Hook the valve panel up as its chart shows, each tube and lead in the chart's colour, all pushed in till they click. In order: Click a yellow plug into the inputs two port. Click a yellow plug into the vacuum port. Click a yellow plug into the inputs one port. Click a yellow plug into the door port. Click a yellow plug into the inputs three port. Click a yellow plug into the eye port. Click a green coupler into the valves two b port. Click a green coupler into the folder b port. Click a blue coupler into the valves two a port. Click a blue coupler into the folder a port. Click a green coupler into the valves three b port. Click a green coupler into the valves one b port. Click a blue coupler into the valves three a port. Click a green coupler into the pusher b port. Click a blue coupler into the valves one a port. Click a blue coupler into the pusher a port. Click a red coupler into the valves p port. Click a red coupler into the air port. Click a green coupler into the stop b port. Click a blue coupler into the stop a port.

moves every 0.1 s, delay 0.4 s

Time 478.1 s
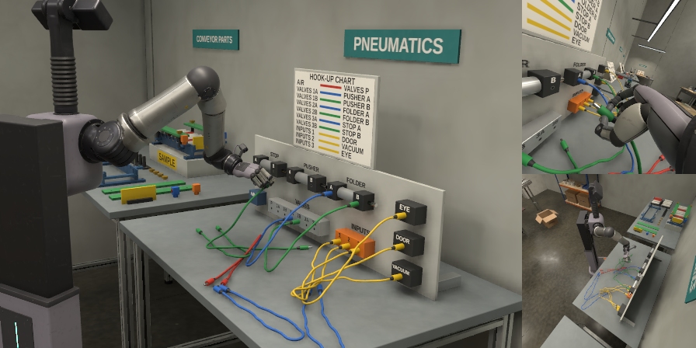C513 R510617675566575499542462417004t515527591i517547592m506538552r491536546e463536649

R521546494495504508500t503523484i505480484
R523539499496503506500t503524484i505479483
R525529507
R524519511
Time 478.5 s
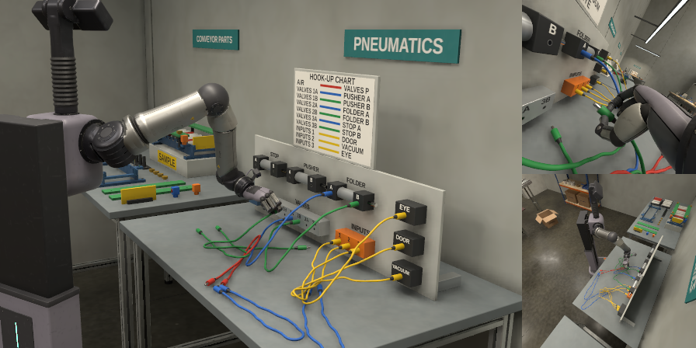C513 R516635670557581489541460418003t515527590i516547591m506538552r491536546e469548654

R520509511
R515503509
hold
Rt503521486i505480485
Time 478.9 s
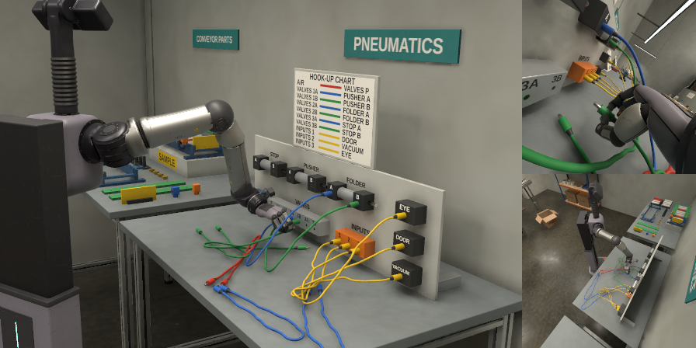C513 R524647671552584484541459418002t515528590i516547591m506538552r491536546e471559660

Rt502517490i504484489m500500499r500501500
R499499500t501513493i503487493r500501499
Rt500511494i502489494
Rr500500501
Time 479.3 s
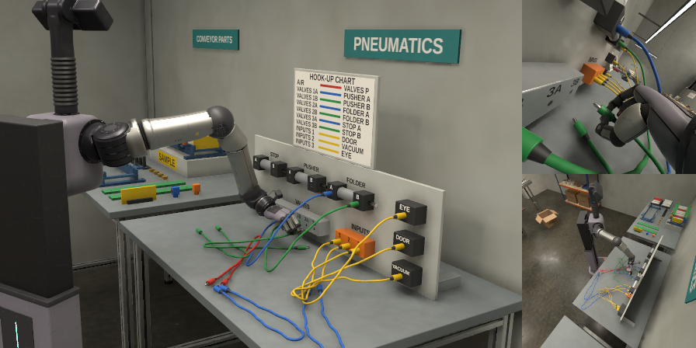C513 R529648673552584484541459418002t516528590i515547591m506538552r491536546e471562662

Rt501512494m500500501
hold
hold
hold
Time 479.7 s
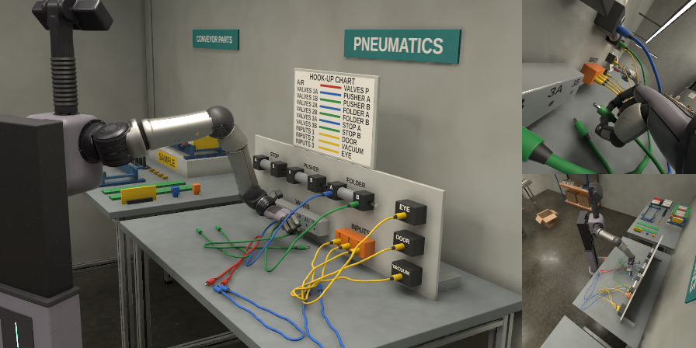C513 R529648673552584485541459418003t515527590i517547592m506538551r491537546e471562662

hold
hold
hold
hold
